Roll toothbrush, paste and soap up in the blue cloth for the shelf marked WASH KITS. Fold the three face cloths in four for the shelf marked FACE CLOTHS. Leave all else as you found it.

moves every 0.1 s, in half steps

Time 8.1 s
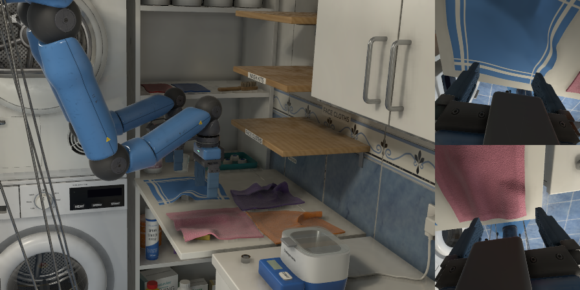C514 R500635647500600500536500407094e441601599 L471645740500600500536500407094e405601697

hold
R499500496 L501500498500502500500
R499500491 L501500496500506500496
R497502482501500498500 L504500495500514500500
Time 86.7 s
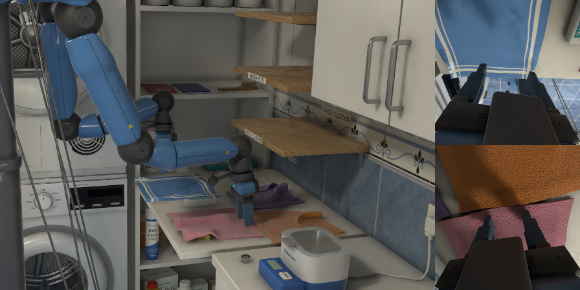C514 R531666669513599504529500404051e453599629 L462647733500600500518500402071e387607714

hold
R500500500500500500493
R500502500
hold
R500502500500500500504
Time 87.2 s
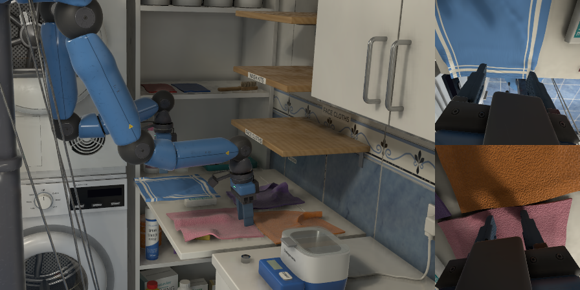C514 R531666669513599504529500404044e453599629 L462647733500600500518500402071e387607714

hold
R500504500
R500504500500500500493
hold
R500502500500500500493
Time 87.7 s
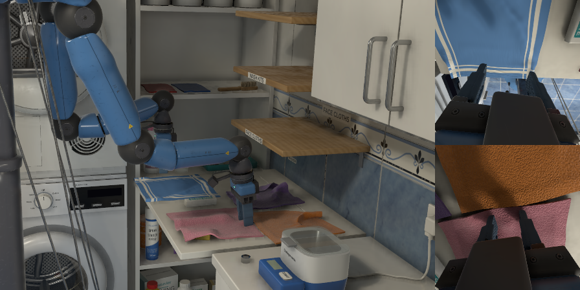C514 R531667669513599504529500404041e454599630 L462647733500600500518500402071e387607714

hold
R500504500500500500493
hold
hold
hold
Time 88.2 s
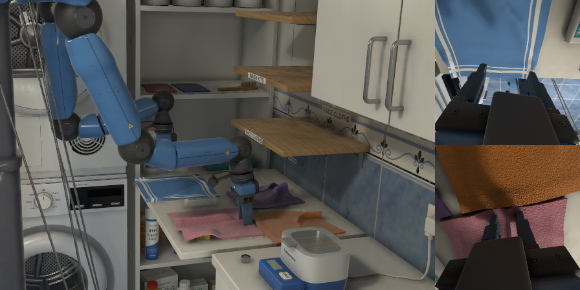C514 R531667670513599504529500404031e454599630 L462647733500600500518500402071e387607714

R499502497500500500494
hold
hold
R500504500
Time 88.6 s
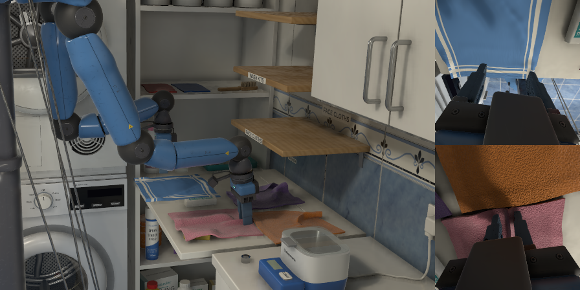C514 R531667669513599504529500404025e453599629 L462647733500600500518500402071e387607714

R500504500500500500494
hold
R500504500500500500493
hold
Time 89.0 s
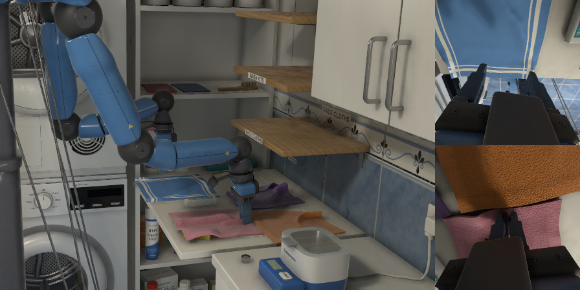C514 R531667669513599504529500404013e453599629 L462647733500600500518500402071e387607714

R498504499500500500496
hold
R500504500500500500495
hold
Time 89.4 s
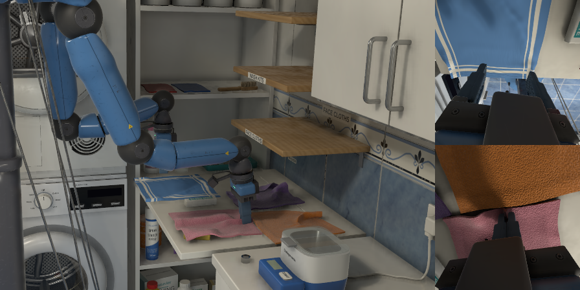C514 R531667669514599504529500404004e453599629 L462647733500600500518500402071e387607714

hold
R500502500
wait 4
R498494499
R494484498501500498500
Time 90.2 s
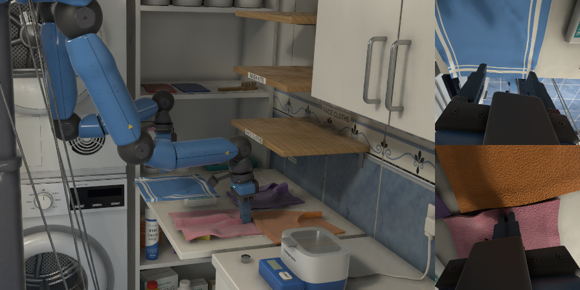C514 R531666669514599504529500404004e453600629 L462647733500600500518500402071e387607714

R492468498501500496500
R492456498502500494500
R490448497502500494500
R489444496502500494500
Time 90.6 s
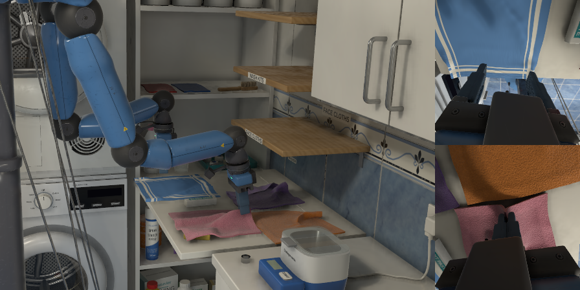C514 R529657669518598505528500404004e449601627 L462647733500600500518500402071e387607714

R489444496502500492500
R489444496502498492500
R489444496503498490500
R488442498503500490500
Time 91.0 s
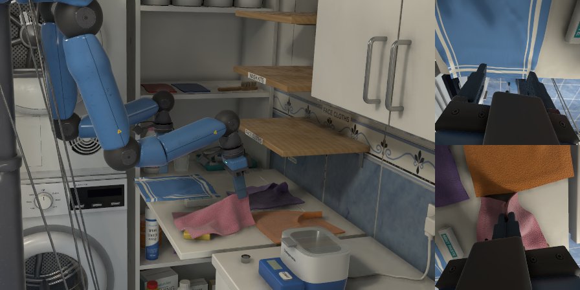C514 R526644668524597508529500404004e444603625 L462647733500600500518500402071e387607714

R486444498503500490500
R486444498504500489500
R489444496504500489500
R490444497503500490500
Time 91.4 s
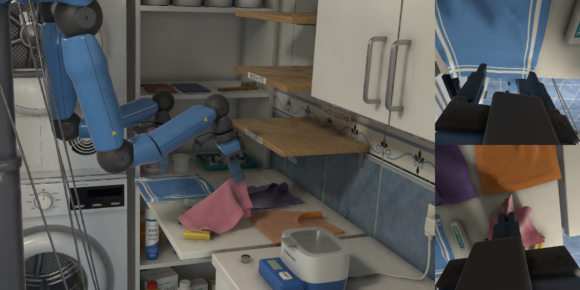C514 R524633668531595510529500404004e440604623 L462647733500600500518500402071e387607714

R492442498503500490500
R492442498504500489500
R493440496502500488500
R495436496502500488500
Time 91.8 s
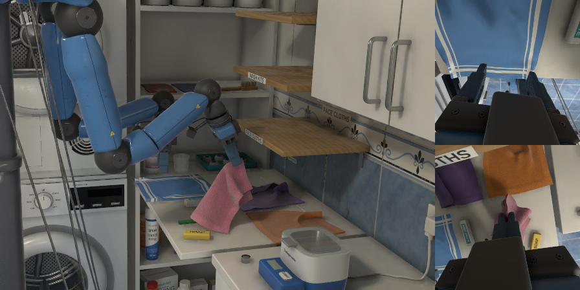C514 R522620667539591512528500404004e439604623 L462647733500600500518500402071e387607714

R498430493504500489500
R500428492504502489500
R503434490504502489500
R504442489504502489500
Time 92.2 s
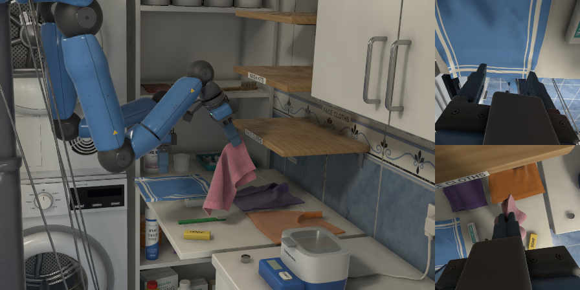C514 R522603665548587514528500404004e442604625 L462647733500600500518500402071e387607714

R504460482504502489500
R502476480503502490500
R503488471502506494500
R504494461499508496500
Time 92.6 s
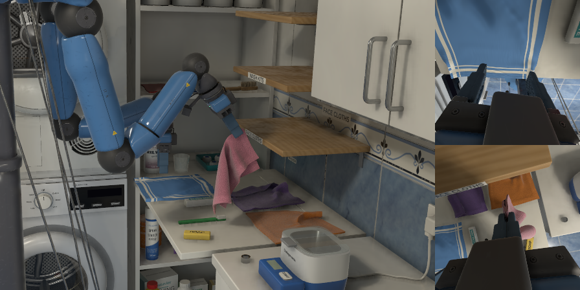C514 R522597660554583514525501403004e441604623 L462647733500600500518500402071e387607714

R507498450499508497500
R510498442501508498500
R512498435501508498500
R512498430499510497500
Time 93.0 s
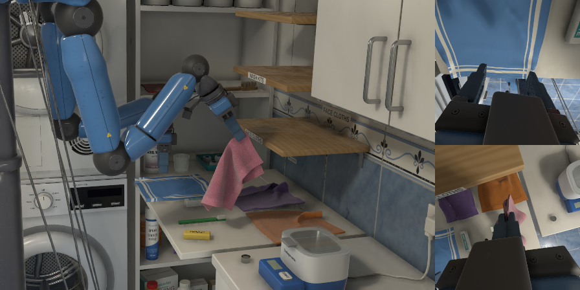C514 R524597648556582511519500402004e439605619 L462647733500600500518500402071e387607714

R512498428499510497500
R512498430501510498500
R508498433501510498500
R507500437499510497500
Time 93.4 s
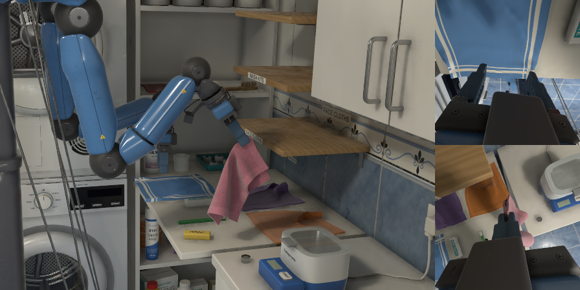C514 R526596632558581508513500401004e437605616 L462647733500600500518500402071e387607714

R505500439498512499500
R502500440500514500500
R500500441500514500500
R498500441500514500500
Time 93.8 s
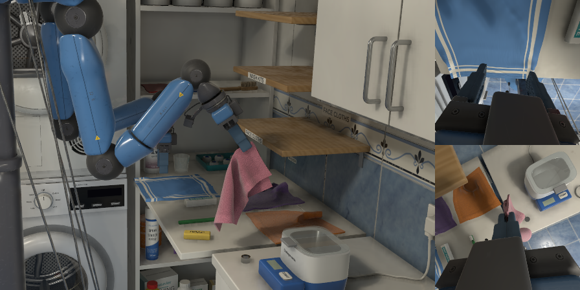C514 R526596619559581502504500400004e436606613 L462647733500600500518500402071e387607714

R498502439499514497500
R498502439499514497500
R496500440500516500500
R493500441500514500500
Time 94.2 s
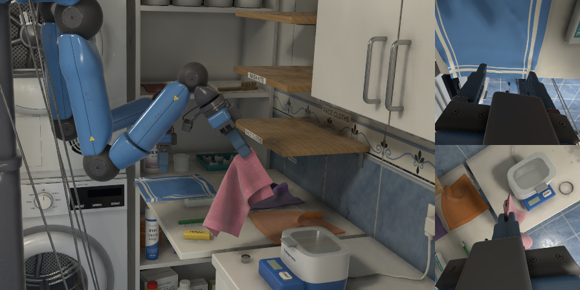C514 R526597607560580497495500400004e434606611 L462647733500600500518500402071e387607714

R493502443498512499500
R493502448498512499500
R496502461500510500500
R497502476500508500500
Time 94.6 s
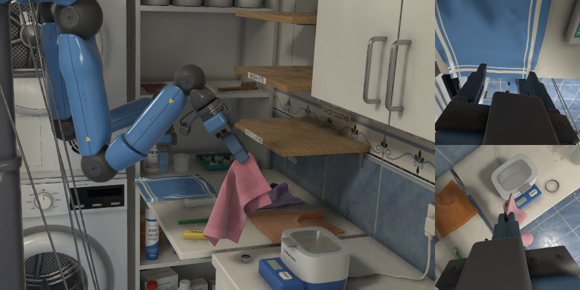C514 R524597596559580492486500401004e433606610 L462647733500600500518500402071e387607714

R497500489
hold
hold
R500500500
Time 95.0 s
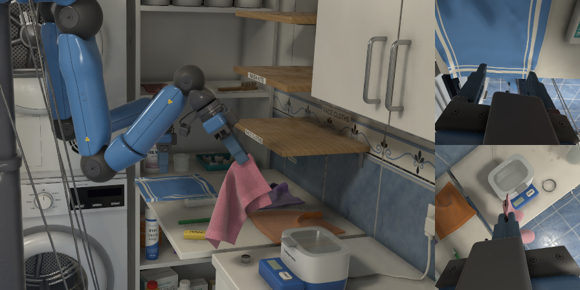C514 R524597593559580490484500401004e433606610 L462647733500600500518500402071e387607714

hold
hold
hold
hold
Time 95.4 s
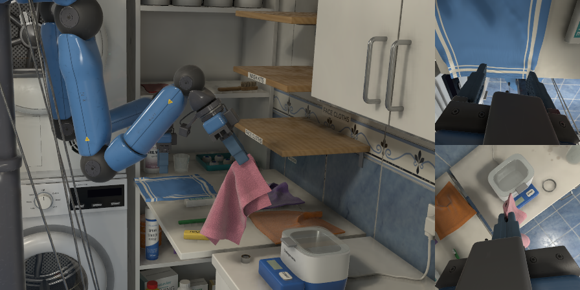C514 R524597593559580490484500401004e433606610 L462647733500600500518500402071e387607714

hold
hold
hold
L504500489
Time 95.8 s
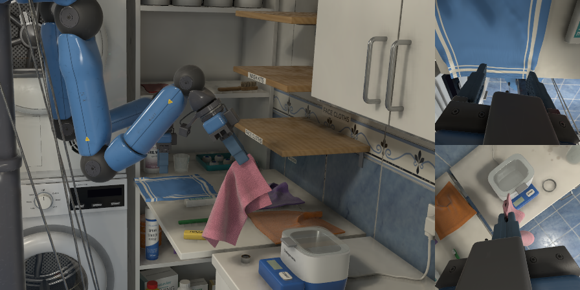C514 R524597593559580490484500401004e433606610 L462647733500600500518500402071e387607714

L510500476
L516498461500502500500
L521498448500504500500
L524500438
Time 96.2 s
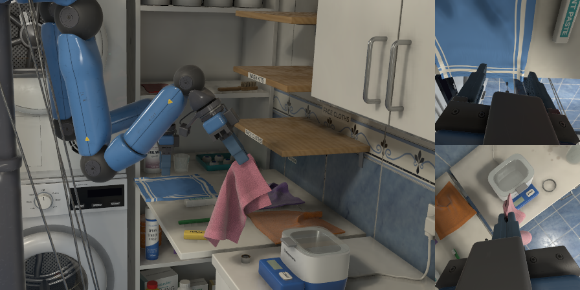C514 R524597593559580490484500401004e433606610 L464647726500600500517500402071e388607714

L527500435500504500500
L527500433
L526500431500504500503
L528500431
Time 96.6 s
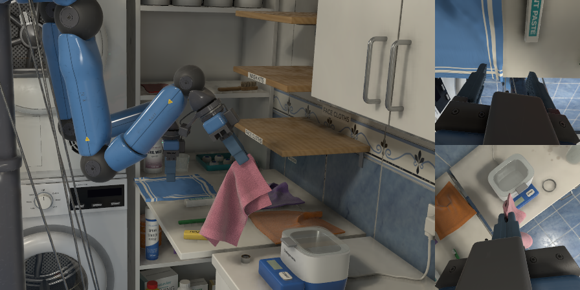C514 R524597593559580490484500401004e433606610 L471647710500600501514501401071e393606713

L527500433498504499500
L527498433498504499500
L525498433498504499500
L526500431498504499500
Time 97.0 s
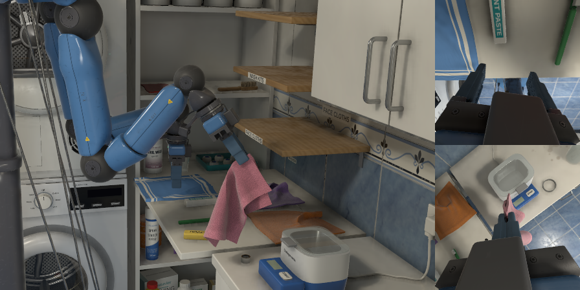C514 R524597593559580490484500401004e433606610 L476647695500600500511500401074e400605710

L528500431500504500500
L527500433500504500500
L525500433498506499500
L525502433498506499500
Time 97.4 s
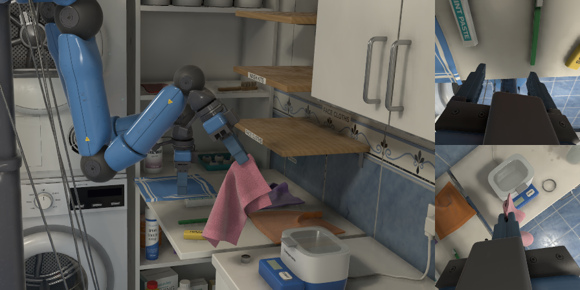C514 R524597593559580490484500401004e433606610 L482647679500600500508500400074e408603705

L525502433500506500500
L526502431500506500500
L528504431498506499500
L525504433498506499500
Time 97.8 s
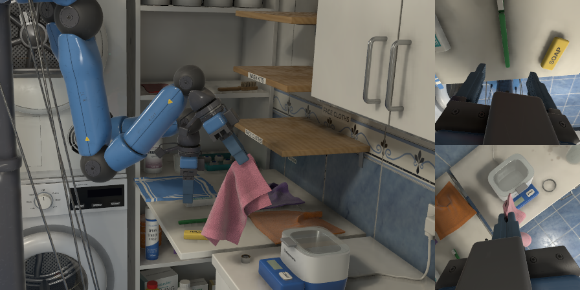C514 R524597593559580490484500401004e433606610 L487647666500600500504500400074e416599698

L525504433500506500500
L524504436500506500500
L522504442498506499500
L516502457
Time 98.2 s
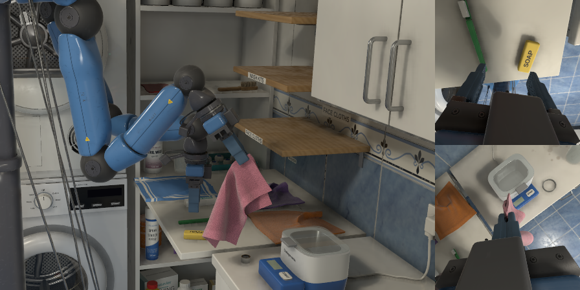C514 R524597593559580490484500401004e433606610 L493649650500600500499500400074e424594690

L509502471500502500500
L504502487
hold
hold
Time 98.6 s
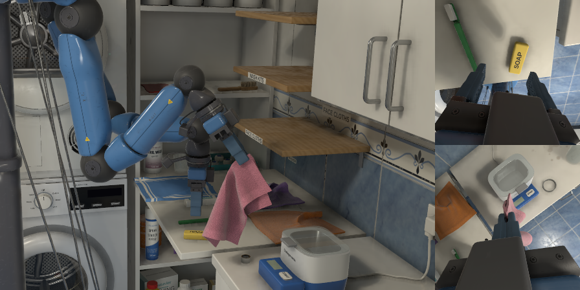C514 R524597593559580490484500401004e433606610 L494649646500600500498500400074e426592687

hold
hold
hold
hold
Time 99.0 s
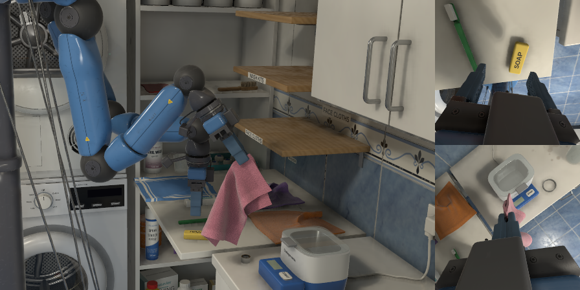C514 R524597593559580490484500401004e433606610 L494649646500600500498500400074e426592687

hold
hold
hold
hold
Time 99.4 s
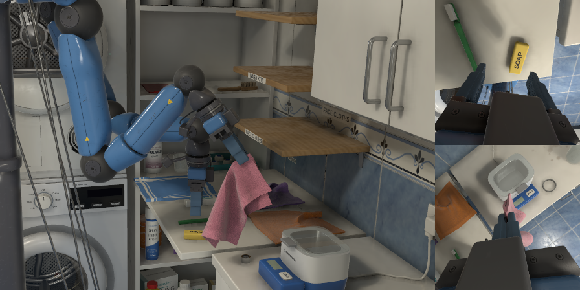C514 R524597593559580490484500401004e433606610 L494649646500600500498500400074e426592687

hold
hold
hold
hold
L501504498
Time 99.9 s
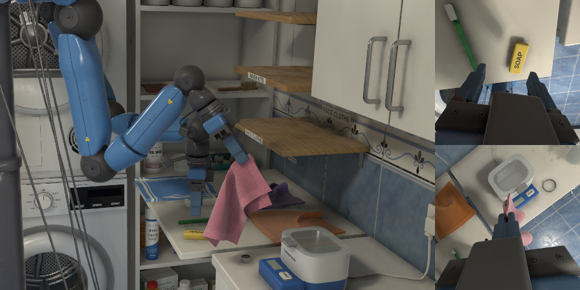C514 R524597593559580490484500401004e433606610 L494649646500600500498500400074e426592687

L502508494500500500495
L503514490
L504522487498502499490
L505526485
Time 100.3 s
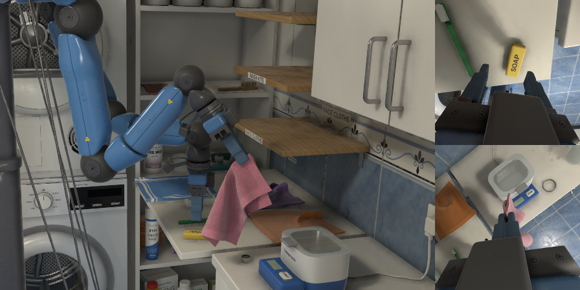C514 R524597593559580490484500401004e433606610 L495653644500600500497500400064e427591686

L507526485500500500496
L507524485501500498500
L504522487
L501518490
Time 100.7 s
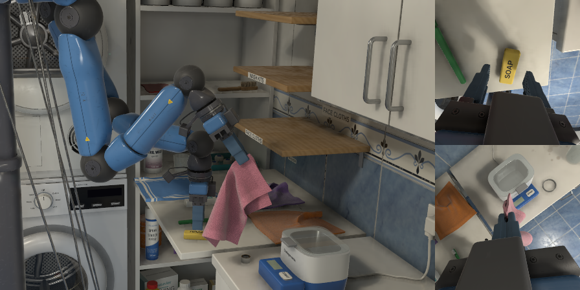C514 R524597593559580490484500401004e433606610 L496659641500600500497500400060e429589684

L502512492
hold
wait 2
L498500499500500500497
L498504499
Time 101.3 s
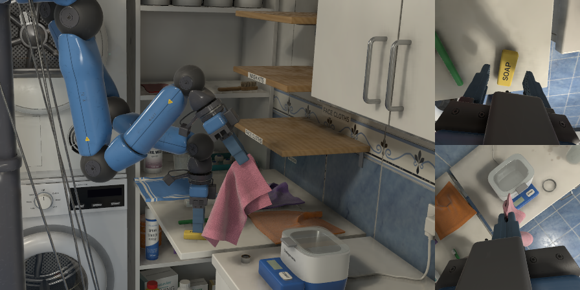C514 R524597593559580490484500401004e433606610 L496660640501600500497500400060e429588683

L500508500
L502508501
L500510500
L500510500
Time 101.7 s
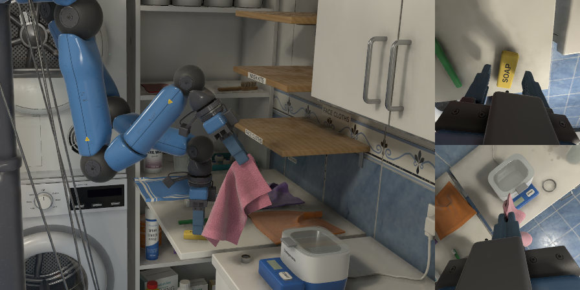C514 R524597593559580490484500401004e433606610 L496661640500600500497500400057e430588683

L500510500
L500510500
L500512500
L500512500
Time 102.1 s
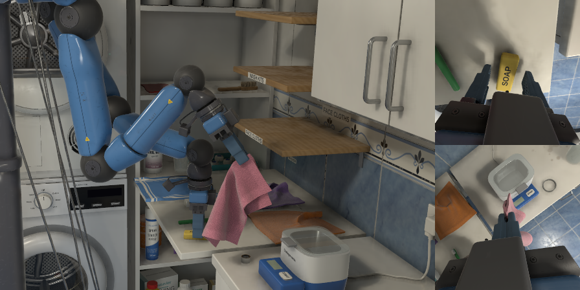C514 R524597593559580490484500401004e433606610 L496664640501600500497500400057e430588682

L499510502
L500510500
L500510500
hold
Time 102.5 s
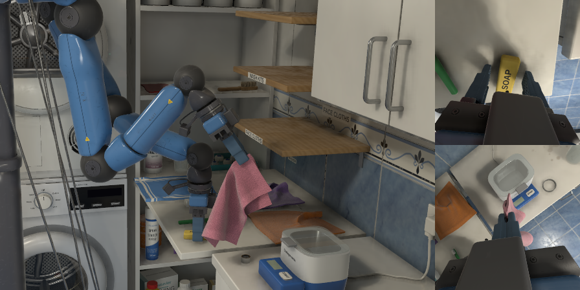C514 R524597593559580490484500401004e433606610 L496667640500600500497500400057e431587682

hold
hold
L498500499500500500497
hold
L500500500
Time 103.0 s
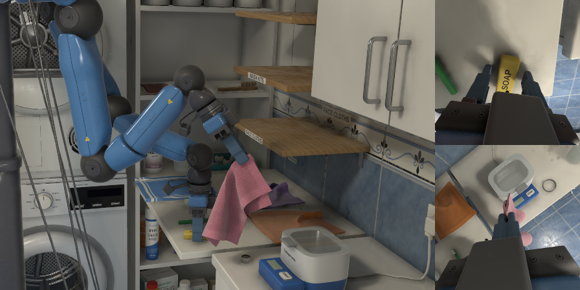C514 R524597593559580490484500401004e433606610 L496667640501600500497500400054e431587682

L500500500500500500497
hold
L500500500500500500497
hold
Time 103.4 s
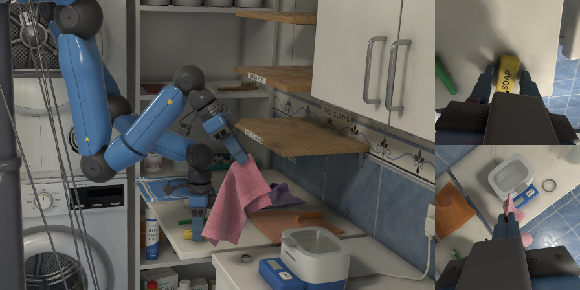C514 R524597593559580490484500401004e433606610 L496667640501600500497500400047e431587682

L500500500500500500497
hold
L500498500500500500497
hold
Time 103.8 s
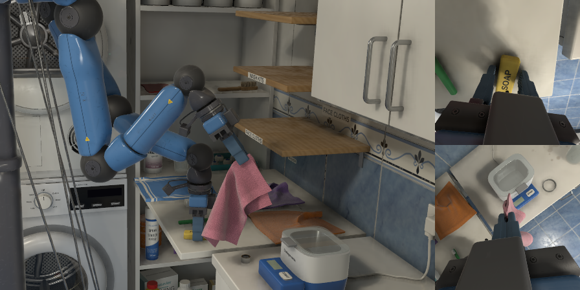C514 R524597593559580490484500401004e433606610 L496667640500600500497500400042e431587682

L500500500500500500497
hold
L500500500500500500497
hold
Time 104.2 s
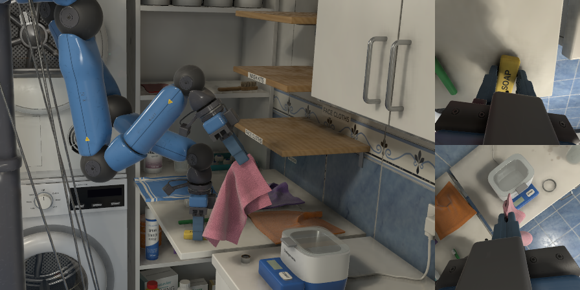C514 R524597593559580490484500401004e433606610 L496667640500600500497500400035e431587682

L500500500500500500497
hold
L500500500500500500497
hold
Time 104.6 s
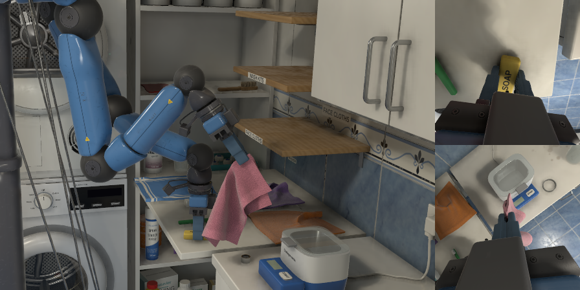C514 R524597593559580490484500401004e433606610 L496667640500600500497500400030e431587682

L500500500500500500497
hold
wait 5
L499486504500502500500
L498470508500504500500
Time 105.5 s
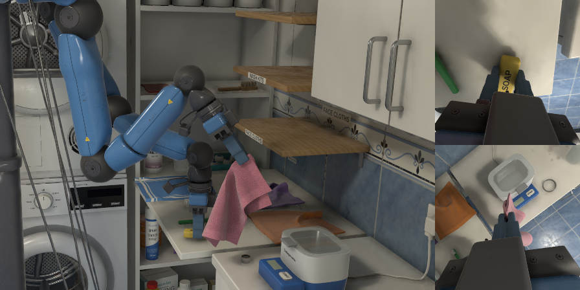C514 R524597593559580490484500401004e433606610 L496666640500600500496500400029e431587682

L496454511500506500500
L495444517500510500500
L492456527500514500500
L489476536499518502500
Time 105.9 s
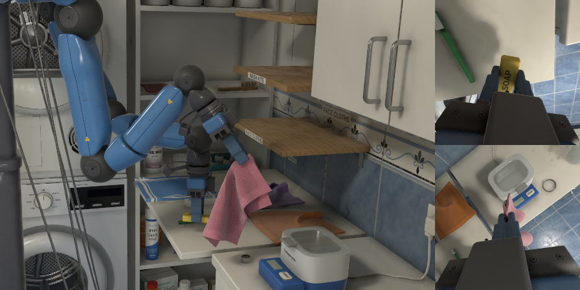C514 R524597593559580490484500401004e433606610 L495655645501600500487500401029e427591686

L487488546499522502500
L485490554500524500500
L480492563500524500500
L476494570500524500500
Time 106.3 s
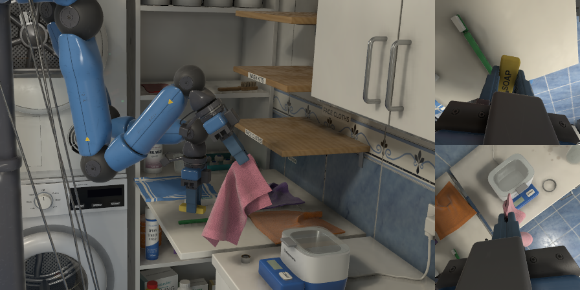C514 R524597593559580490484500401004e433606610 L491653658500600499469499405029e421597693

L474496576502524501500
L475496578502524501500
L474496582500524500500
L474498584500526500500
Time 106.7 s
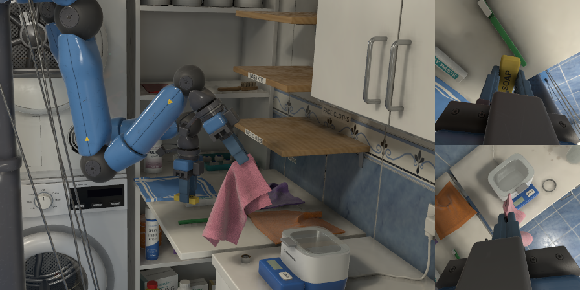C514 R524597593559580490484500401004e433606610 L486652673500600499454499411029e412602702

L474498584502526501500
L474498582502524501500
L475500578500524500500
L476500576500524500500
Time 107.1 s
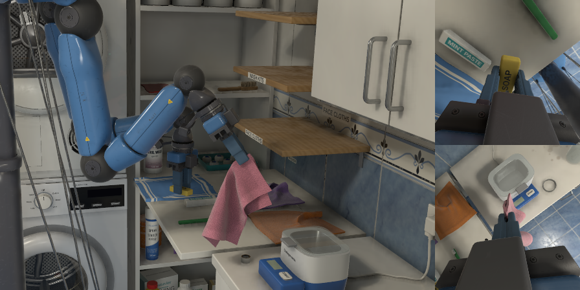C514 R524597593559580490484500401004e433606610 L480652694500600499436499423029e404605709

L478500577502524501500
L478502575503522499500
L478504577502522501500
L479502579502524501500
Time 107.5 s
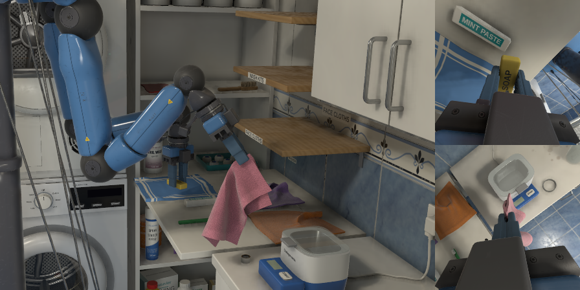C514 R524597593559580490484500401004e433606610 L476652711500600499423499436029e397606712

L479504579500524500500
L480504577500522500500
L480506576502522501500
L481508574503524499500
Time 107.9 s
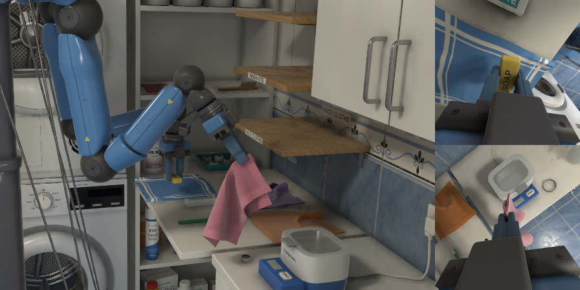C514 R524597593559580490484500401004e433606610 L472653728500600499413500450029e394606715

L483510568501524498500
L485512560500522500500
L488518551502518501500
L491524541502514501500
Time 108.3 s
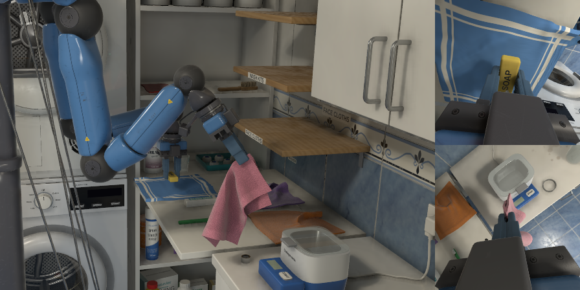C514 R524597593559580490484500401004e433606610 L469656740500600499407500463029e393606716

L493526527
L497524516500504500500
L498514506
L499504502
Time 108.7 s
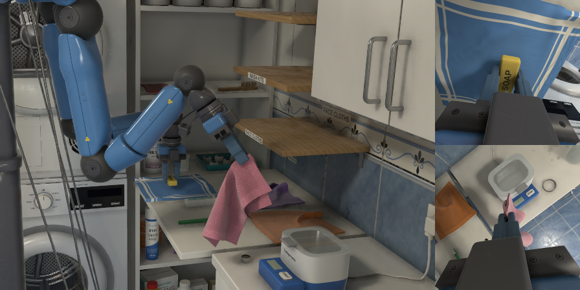C514 R524597593559580490484500401004e433606610 L468661744500600499406500467029e393606717

hold
hold
L500502500
L500506500
L501510498
